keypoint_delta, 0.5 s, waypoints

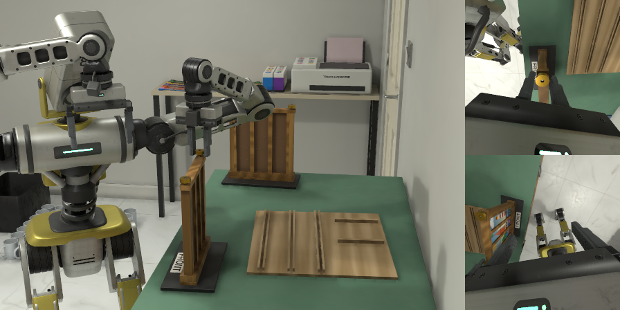R -293 387 1349, 0 100 0, -94 0 -34, 110. L -90 482 1569, 0 100 0, 93 0 -37, 30. Base. Camera 762, 0 30 95, 100 1 0

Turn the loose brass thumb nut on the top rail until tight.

R500500500 L501499500507500509493500491 B500500500
